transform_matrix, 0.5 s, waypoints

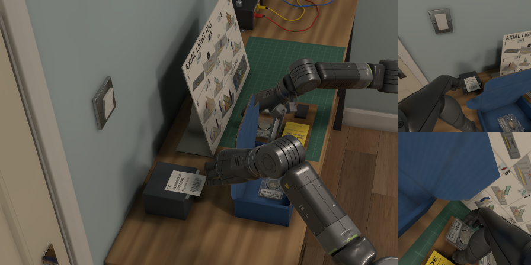R 637 -269 25, -1 -7 -100, 100 -6 0, 69, tips 15 5 124, 21 89 125, 4 88 125, -13 89 122, -27 91 109. L 650 100 214, -1 -50 -87, -100 2 0, 96, tips 15 12 123, 21 -106 124, 4 -106 125, -13 -107 122, -28 -104 102. Base. Camera 480 1132 1257, 18 -73 -66, -98 -19 -5
right matrix: 0.063 0.998 -0.006 0.637 0.995 -0.064 -0.074 -0.269 -0.075 -0.001 -0.997 0.025; gripper: 0.069; thumb: 0.015 0.005 0.124; index: 0.021 0.089 0.125; middle: 0.004 0.088 0.125; ring: -0.013 0.089 0.122; little: -0.027 0.091 0.109
left matrix: -0.020 -1.000 -0.012 0.650 -0.868 0.023 -0.495 0.100 0.496 0.000 -0.869 0.214; gripper: 0.096; thumb: 0.015 0.012 0.123; index: 0.021 -0.106 0.124; middle: 0.004 -0.106 0.125; ring: -0.013 -0.107 0.122; little: -0.028 -0.104 0.102
base: 0.000 0.000 0.000

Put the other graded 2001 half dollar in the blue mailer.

right matrix: 0.063 0.998 -0.006 0.637 0.995 -0.064 -0.074 -0.269 -0.074 -0.002 -0.997 0.026; gripper: 0.046; thumb: 0.015 0.009 0.124; index: 0.021 0.081 0.125; middle: 0.004 0.084 0.125; ring: -0.013 0.080 0.122; little: -0.028 0.082 0.109
left matrix: -0.020 -1.000 -0.011 0.650 -0.868 0.023 -0.496 0.100 0.496 0.000 -0.868 0.214
